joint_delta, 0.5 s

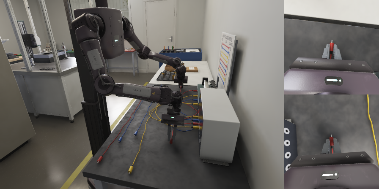R joints 21 21 -30 70 -31 -90 143, 502 -291 22, 0 -50 -87, -100 0 0, 12. L joints 22 37 -25 62 -45 -73 146, 495 469 21, 0 50 -87, 100 1 0, 12. Torso joints 911. Base. Camera 574 -964 551, -28 88 -39, 96 28 -5

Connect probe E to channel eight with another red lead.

R464527562630363474463488 L460523552650373465494488 T499 B500500500
